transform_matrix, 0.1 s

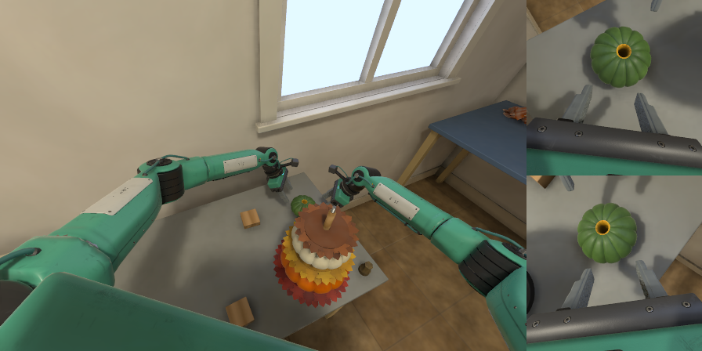R 698 -94 90, 3 49 -87, 99 -13 -5, 61. L 707 57 90, -2 -48 -88, -100 4 -1, 61. Base. Camera 135 19 792, 67 17 -72, 24 -97 0
right matrix: 0.140 0.990 0.027 0.698 0.860 -0.135 0.492 -0.094 0.491 -0.045 -0.870 0.090; gripper: 0.061
left matrix: -0.042 -0.999 -0.017 0.707 -0.877 0.045 -0.479 0.057 0.479 -0.005 -0.878 0.090; gripper: 0.061
base: 0.000 0.000 0.000

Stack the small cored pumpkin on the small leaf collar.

right matrix: 0.062 0.998 0.023 0.698 0.866 -0.065 0.495 -0.094 0.496 -0.011 -0.868 0.090
